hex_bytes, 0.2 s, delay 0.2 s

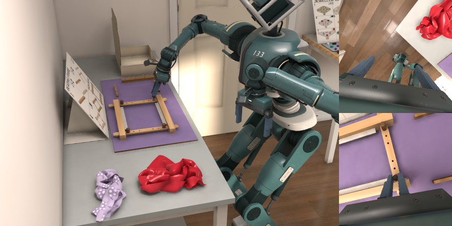R -97 906 1809, -37 93 -6, -17 0 99, 15. L 264 724 1180, 1 100 0, -65 0 76, 110. Base. Camera 971, -1 49 87, 100 2 0

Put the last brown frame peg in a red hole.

7F1802831800800800EB0800800800800800800000800800800
